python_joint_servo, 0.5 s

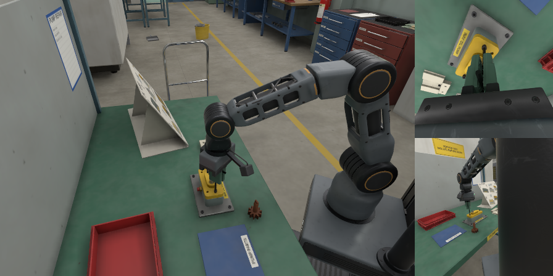R joints -31 16 97 0 66 -139, 444 229 126, 1 0 -100, 17 98 0, 4. Torso joints 381. Base. Camera 241 696 633, 36 -72 -59, -90 -44 -1
arm.servo_j([-0.539, 0.287, 1.694, -0.002, 1.156, -2.426])
arm.gripper.move(0.004)
torso.move(0.381)
base.move(0.000, 0.000, 0.000)

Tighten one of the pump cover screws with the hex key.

arm.servo_j([-0.539, 0.300, 1.682, 0.004, 1.154, -1.295])
arm.gripper.move(0.000)
